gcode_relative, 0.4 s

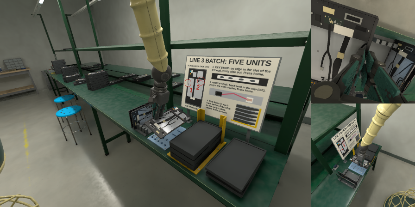R 718 -198 144, 8 25 -97, 20 94 26, 6. Camera 192 -614 503, 71 57 -41, 59 -80 -9

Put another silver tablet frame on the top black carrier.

G91 G1 X-19.2 Y-64.1 Z-12.7 A-13.0 B2.7 C-0.7 S0.2
